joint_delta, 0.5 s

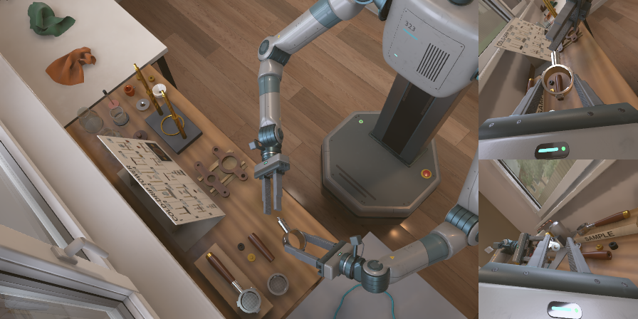R joints 29 33 -53 98 -113 0 23, 690 -26 904, 68 74 2, 50 -44 -75, 39. L joints 33 24 -23 82 -93 67 -94, 705 97 871, 27 -86 -43, -86 -1 -51, 71. Torso joints 723. Base. Camera 933 271 2148, -20 -36 -91, -74 66 -10

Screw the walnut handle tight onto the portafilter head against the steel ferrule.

R721563359463631741272503 L499500501501502500499490 B500500500
